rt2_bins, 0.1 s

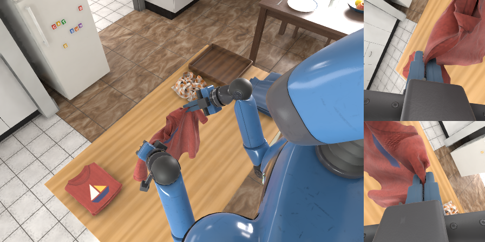R 486 -182 450, 70 34 -63, 71 -29 64, 6. L 480 41 449, 71 -29 -64, -70 -33 -64, 7. Base. Camera 78 300 1213, 40 -44 -80, -76 -65 -2

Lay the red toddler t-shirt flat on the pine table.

0 130 126 128 126 127 127 239 130 129 128 130 127 128 237 128 128 128
